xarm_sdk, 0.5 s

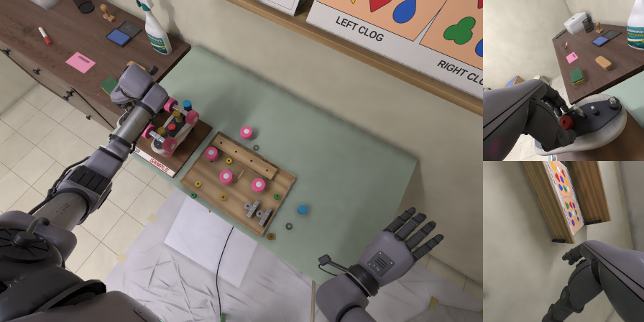R 445 -255 300, 75 -49 -44, 57 16 80, 96, tips 15 -12 123, 26 105 124, 5 106 125, -16 106 122, -40 102 103. L 425 622 142, 1 0 -100, 15 -99 1, 34, tips 15 -21 124, 22 -70 125, 5 -71 125, -11 -40 63, -27 -38 57. Base. Head 33 69. Camera 207 30 869, 30 20 -93, 54 -84 0
right.set_servo_cartesian([444.9, -255.3, 299.5, 118.8, 23.6, 69.3])
right.set_gripper_position(850)
right.move_thumb(15.0, -12.0, 123.1)
right.move_index(25.9, 105.4, 124.4)
right.move_middle(5.0, 106.2, 125.3)
right.move_ring(-16.1, 106.2, 121.7)
right.move_little(-39.7, 102.0, 103.2)
left.set_servo_cartesian([425.1, 622.4, 141.6, 179.6, -0.7, 8.4])
left.set_gripper_position(302)
left.move_thumb(15.2, -21.0, 124.0)
left.move_index(22.5, -69.5, 125.2)
left.move_middle(5.0, -70.8, 125.1)
left.move_ring(-11.4, -40.2, 63.0)
left.move_little(-27.1, -37.6, 57.3)
base.move(0.0, 0.0, 0.0)
head.move(32.9, 68.8)

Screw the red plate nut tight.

right.set_servo_cartesian([443.8, -255.3, 298.9, 118.9, 23.6, 69.5])
right.move_ring(-16.1, 106.2, 121.8)
left.set_servo_cartesian([423.4, 622.6, 140.6, 180.0, -0.3, 9.7])
left.set_gripper_position(293)
left.move_thumb(15.3, -22.7, 124.3)
left.move_index(22.9, -69.9, 125.2)
left.move_middle(5.0, -71.5, 125.1)
left.move_ring(-11.4, -40.2, 66.3)
left.move_little(-27.2, -37.7, 58.9)
head.move(32.8, 68.8)
